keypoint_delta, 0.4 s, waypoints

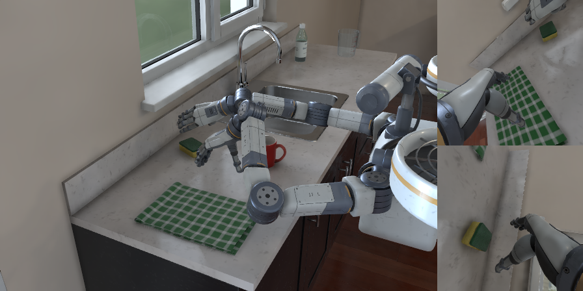R -96 723 1475, -41 64 64, -87 -6 -50, 96, tips 15 -12 123, 21 106 124, 4 106 125, -13 107 122, -28 104 102. L -7 692 1150, 0 100 0, 88 0 -47, 96, tips 15 12 123, 21 -106 124, 4 -106 125, -13 -107 122, -28 -104 102. Camera 1749, -1 48 88, 100 2 0

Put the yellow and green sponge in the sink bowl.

R500514501496499498504499502t500504501i500495501m500494500r500494500l500497502 L500501500
